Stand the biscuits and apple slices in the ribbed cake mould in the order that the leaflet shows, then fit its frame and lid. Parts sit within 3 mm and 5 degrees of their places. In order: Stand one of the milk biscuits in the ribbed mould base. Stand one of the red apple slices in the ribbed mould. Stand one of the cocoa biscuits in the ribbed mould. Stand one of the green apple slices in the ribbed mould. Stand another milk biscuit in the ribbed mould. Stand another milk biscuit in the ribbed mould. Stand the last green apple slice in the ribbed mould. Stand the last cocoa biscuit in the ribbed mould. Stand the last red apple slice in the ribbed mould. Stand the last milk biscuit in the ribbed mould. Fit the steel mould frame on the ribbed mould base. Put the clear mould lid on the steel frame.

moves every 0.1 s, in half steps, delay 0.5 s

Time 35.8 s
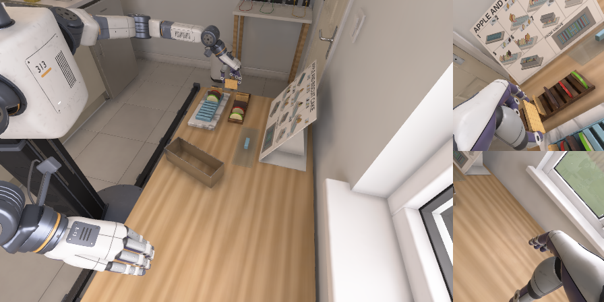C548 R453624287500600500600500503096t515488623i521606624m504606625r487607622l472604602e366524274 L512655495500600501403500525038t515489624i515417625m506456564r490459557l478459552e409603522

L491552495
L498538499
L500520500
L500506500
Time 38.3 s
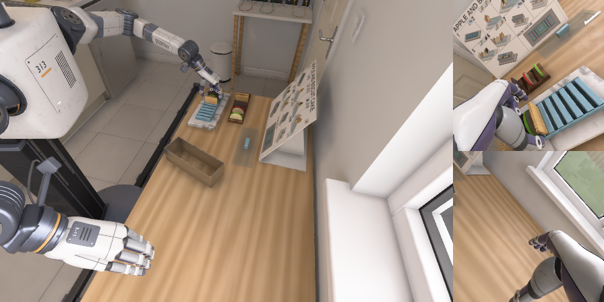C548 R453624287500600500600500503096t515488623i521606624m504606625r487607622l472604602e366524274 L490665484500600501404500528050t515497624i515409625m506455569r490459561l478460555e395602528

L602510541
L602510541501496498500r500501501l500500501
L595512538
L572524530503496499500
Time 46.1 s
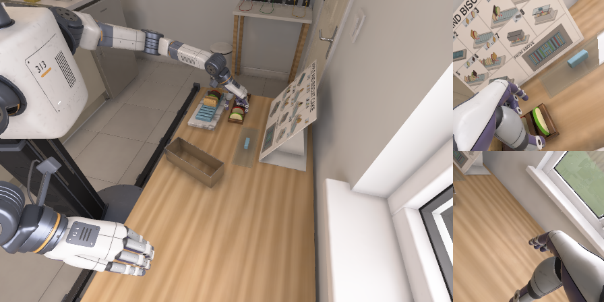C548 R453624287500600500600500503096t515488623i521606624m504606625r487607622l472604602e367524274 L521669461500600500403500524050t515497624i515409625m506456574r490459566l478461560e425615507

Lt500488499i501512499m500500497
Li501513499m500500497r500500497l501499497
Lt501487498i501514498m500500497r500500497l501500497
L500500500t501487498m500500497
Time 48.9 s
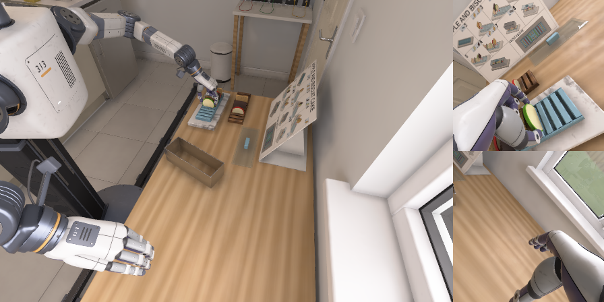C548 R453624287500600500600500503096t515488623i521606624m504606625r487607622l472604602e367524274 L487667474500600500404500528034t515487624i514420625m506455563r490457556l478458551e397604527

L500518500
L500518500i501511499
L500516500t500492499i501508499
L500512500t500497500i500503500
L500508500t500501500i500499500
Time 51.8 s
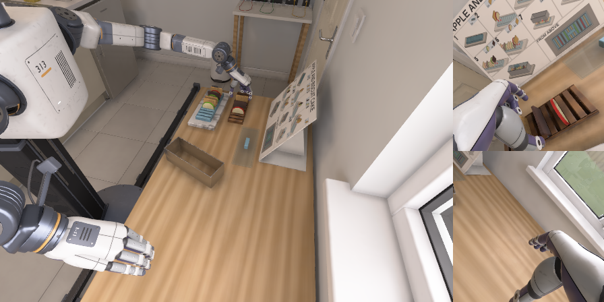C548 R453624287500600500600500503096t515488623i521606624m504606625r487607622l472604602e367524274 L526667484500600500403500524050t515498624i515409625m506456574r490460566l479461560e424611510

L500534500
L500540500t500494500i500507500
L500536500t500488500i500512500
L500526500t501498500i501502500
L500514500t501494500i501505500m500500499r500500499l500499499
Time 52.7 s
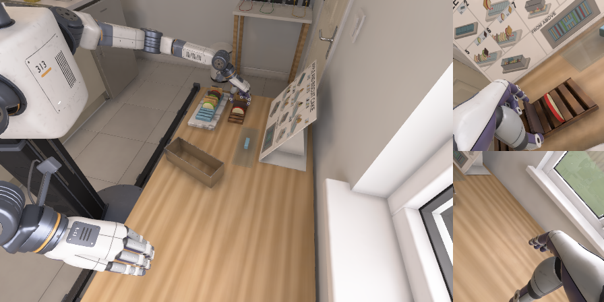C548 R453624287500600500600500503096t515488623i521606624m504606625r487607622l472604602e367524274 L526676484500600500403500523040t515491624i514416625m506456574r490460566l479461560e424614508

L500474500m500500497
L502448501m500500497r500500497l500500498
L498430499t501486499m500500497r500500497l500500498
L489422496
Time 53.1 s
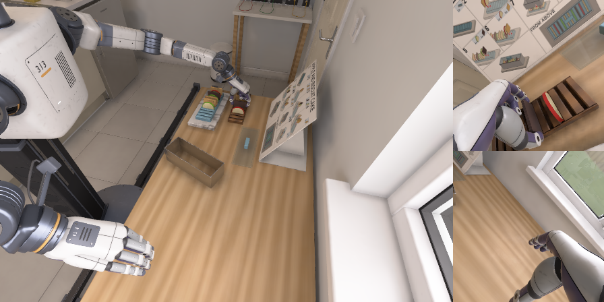C548 R453624287500600500600500503096t515488623i521606624m504606625r487607622l472604602e367524274 L526677484500600500403500523039t515490624i515417625m506456571r490460563l479461557e424615508

L476426491m500500497r499499498l500499498
L451448483500502500500
L428468475
L411486468499504502500m500499498r500499499l500499499e443480543
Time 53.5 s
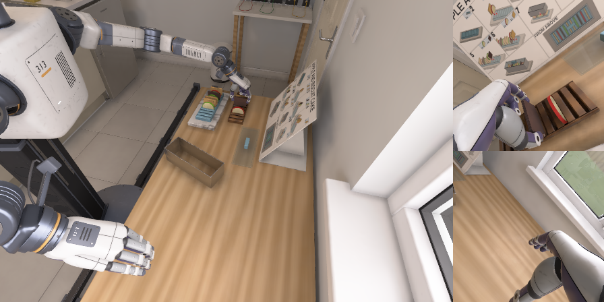C548 R453624287500600500600500503096t515488623i521606624m504606625r487607622l472604602e367524274 L526669484500600500403500523038t515490624i515417625m506456568r491460560l479461554e423613509

L403492463
L399496462499504502500
L401498462r500499499l500499499
L414506467499504502500
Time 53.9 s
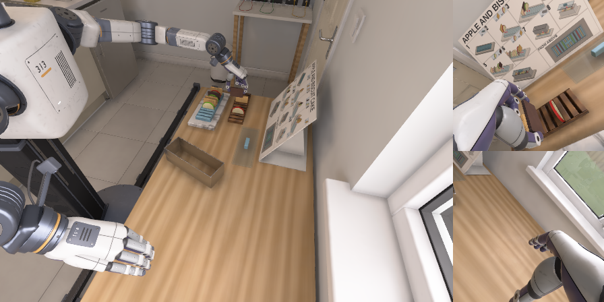C548 R453624287500600500600500503096t515488623i521606624m504606625r487607622l472604602e367524274 L519656481501600500403501524038t515490624i515417625m506456565r490460558l479460552e419607515

L433520474
L459542484r500498499
L478556491
L491552496
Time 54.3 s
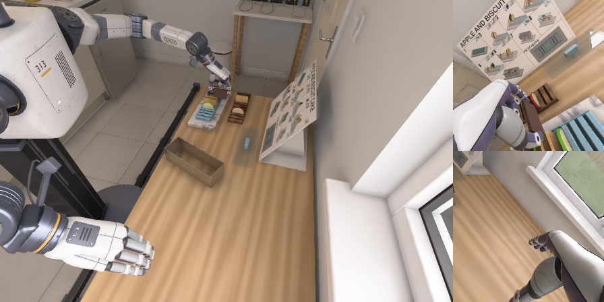C548 R453624287500600500600500503096t515488623i521606624m504606625r487607622l472604602e367524274 L499654473501600500404500526039t515490624i515417625m506455563r490459557l478459551e407604523

L498536499
L500518500
hold
hold
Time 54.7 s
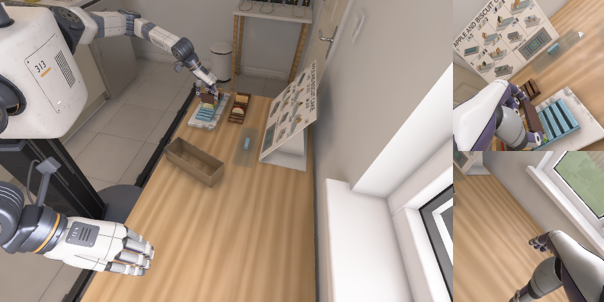C548 R453624287500600500600500503096t515488623i521606624m504606625r487607622l472604602e367524274 L486660469500600500404500527039t515490624i515417625m506455563r490457556l478458551e398602527

hold
L500504500
L500510500498500499500
L500516500
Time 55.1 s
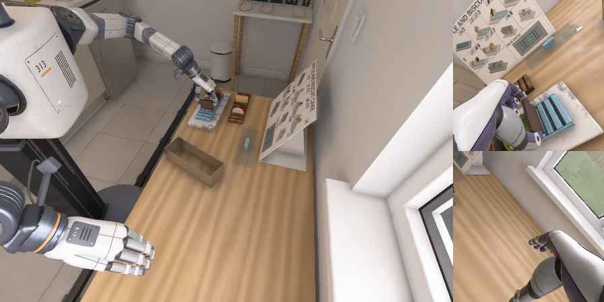C548 R453624287500600500600500503096t515488623i521606624m504606625r487607622l472604602e367524274 L486666469500600500404500528039t515490624i515417625m506455563r490457556l478458551e398605526

L500518500
L500518500
L500518500t501490499i500510499
L500512500t500497500i500503500
L500508500t500501500i500499500
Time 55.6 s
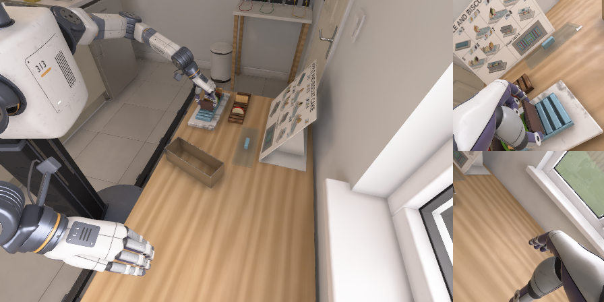C548 R453624287500600500600500503096t515488623i521606624m504606625r487607622l472604602e367524274 L486668468500600499404500528039t515490624i515417625m506455563r490457556l478458551e398605526

Lt500503500i501497500
L500500500t500505500i500495500
L500486500t500507500i500492500m500501505r500502504l500502504
L500470500t500505500i500495500m500501506l500501503
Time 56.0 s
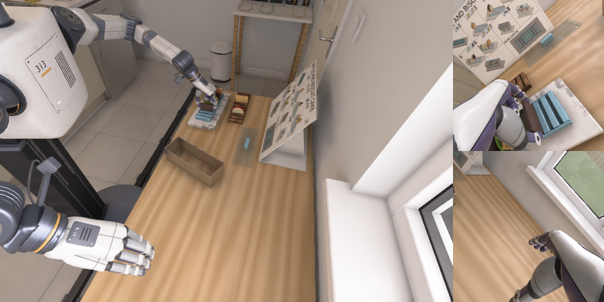C548 R453624287500600500600500503096t515488623i521606624m504606625r487607622l472604602e367524274 L486671469500600499404500528039t515490624i515417625m506455563r490457556l478458551e398607526

L503446499t500502500m500500506r500502507l501502506
L508430501m500500506
L531438503m500500505r500500502l500500503e520482499
L554464505m500501504r500500502l500500502e539496487
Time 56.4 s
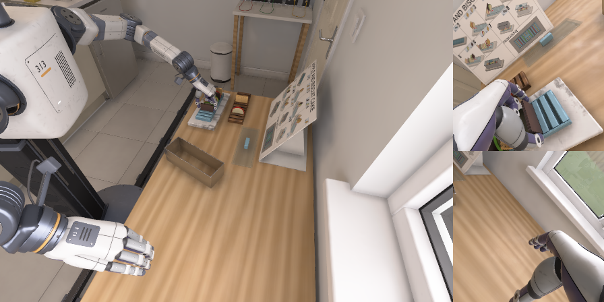C548 R453624287500600500600500503096t515488623i521606624m504606625r487607622l472604602e367524274 L486672469500600499404500528045t515494624i515413625m506455563r490457556l478458551e398607525

L583488508502498501500r500500502l500500502
L605504510500496500500
L613512511500496500500r500500502
L612514510501496498500l500500501
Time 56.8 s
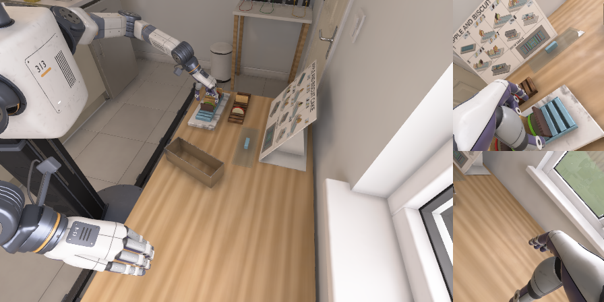C548 R453624287500600500600500503096t515488623i521606624m504606625r487607622l472604602e367524274 L487660469500600499404501528050t515498624i515409625m506456571r490459563l479461557e398604527

L593524510503496499500r500501501
L566534506
L537538503501498498500
L514534503
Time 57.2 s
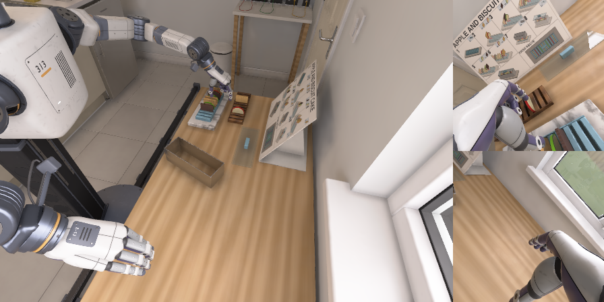C548 R453624287500600500600500503096t515488623i521606624m504606625r487607622l472604602e367524274 L505658471500600499403500526050t515498624i515409625m506457574r490459565l478461559e409606521

L501522503
hold
hold
hold
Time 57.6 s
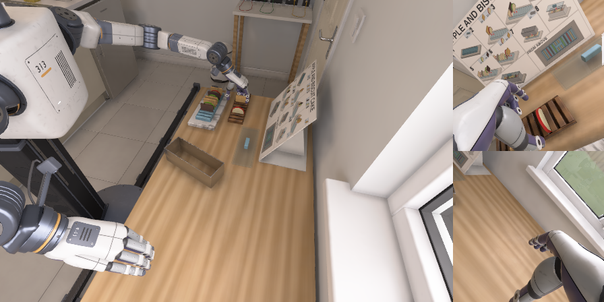C548 R453624287500600500600500503096t515488623i521606624m504606625r487607622l472604602e367523274 L523663472499600500403499524050t515498624i515409625m506457574r490460566l478461560e423610511

L500510500
L500522500
L500538500
L500546500t500494500i500507500
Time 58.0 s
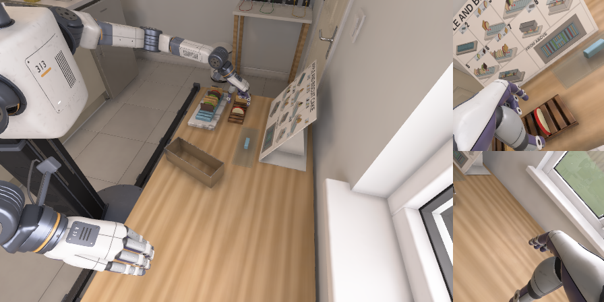C548 R453624287500600500600500503096t515488623i521606624m504606625r487607622l472604602e367523274 L523667472500600500403500524050t515498624i515409625m506457574r490460566l478461560e424612509

L502540501t500488500i500512500
L500530500
L500516500t500496500i500504500e503500499
Lt501492500i501508500m500500498r500499498l501500498
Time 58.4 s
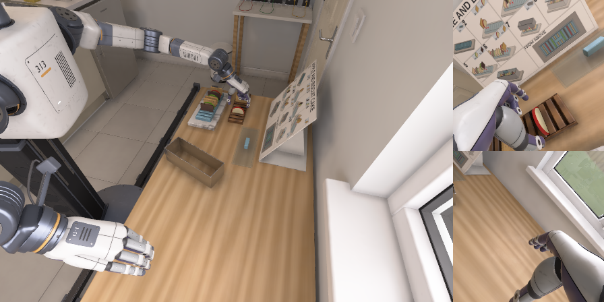C548 R453624287500600500600500503096t515488623i521606624m504606625r487607622l472604602e367524274 L523670472500600500403500524050t515498624i515409625m506457574r490460566l478461560e424613509

Lt501488499i501513499m500500497r500500497
Lm500500497l501500497
Lt501486498i501513498m500500497r500500497
L500500500i501514498m500500497r500500497l501500498
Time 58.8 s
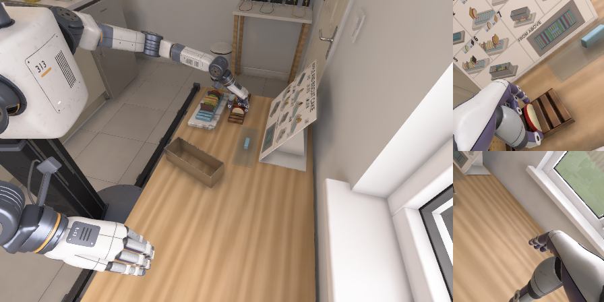C548 R453624287500600500600500503096t515488623i521606624m504606625r487607622l472604602e367524274 L524678472500600500403500524036t515489624i515418625m506457574r490460566l478461560e424617507

L500488500m500500497l500500498
L500470500m500500497r500500497l500500498
L500440500
L496418499t500489499i501511499m500500497r500500497l500499498
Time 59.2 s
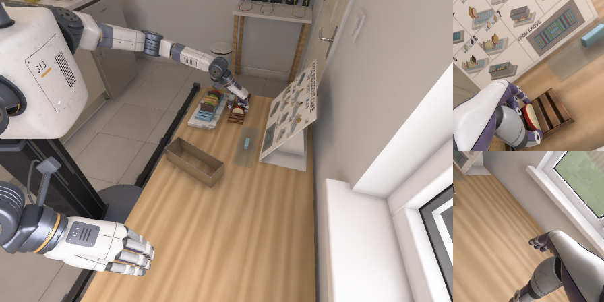C548 R453624287500600500600500503096t515488623i521606624m504606625r487607622l472604602e367524274 L524678472500600500403500524034t515487624i515420625m506457571r490460563l479461557e424616507

L482416497t500490499m500500497r499499498l500499498
L460430491500502500500t500491499i501510499l500499498
L431454484i500509499m500499498r499499499l500499498
L407476480499504502500t500492499r500499499
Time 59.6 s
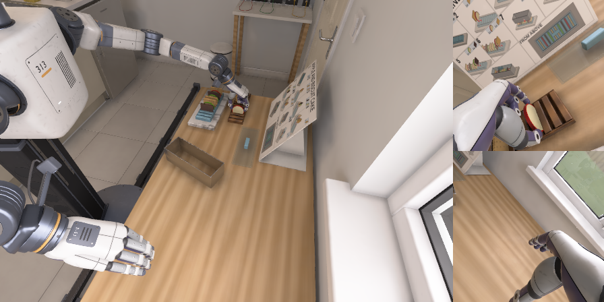C548 R453624287500600500600500503096t515488623i521606624m504606625r487607622l472604602e367524274 L523674472500600500403500524032t515486624i515421625m506457567r491460560l479461555e424615508

L392490476499504502500r500499499l500499499e433480547
L387494476500504500500m500499499r500499499e432474545
L396502475499504502500r500499499
L412514479r500499499
